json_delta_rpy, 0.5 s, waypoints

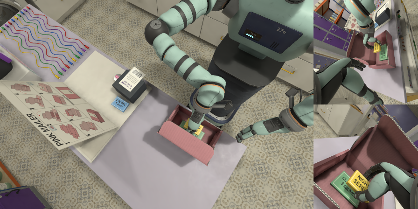R 543 -23 943, -1 0 -100, 100 6 -1, 39, tips 13 12 105, 18 64 105, 3 64 105. L 470 152 1034, 12 16 -98, -76 65 2, 81, tips 13 11 103, 18 -89 104, 3 -90 105. Base. Camera 698 -23 1591, -21 -26 -94, -61 79 -9

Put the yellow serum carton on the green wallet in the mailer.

{"right": {"position": {"x": 8.1, "y": 5.3, "z": -61.2}, "rotation": {"roll": 0.4, "pitch": -0.4, "yaw": 0.0}, "grip": 0.31, "thumb": {"thumb_x": 2.0, "thumb_y": 10.0, "thumb_z": -2.0}, "index": {"index_x": -0.2, "index_y": -6.6, "index_z": -0.9}, "middle": {"middle_x": 0.1, "middle_y": -3.6, "middle_z": -0.7}}, "left": {"position": {"x": -0.4, "y": -0.3, "z": 0.3}, "rotation": {"roll": 0.1, "pitch": 0.0, "yaw": 0.0}, "thumb": {"thumb_x": 0.6, "thumb_y": -0.9, "thumb_z": 0.0}, "index": {"index_x": 0.1, "index_y": 0.1, "index_z": 0.0}, "middle": {"middle_x": 0.1, "middle_y": -0.1, "middle_z": -0.5}}, "base": {"forward": 0.1, "left": 0.1, "turn_left": 0.0}}
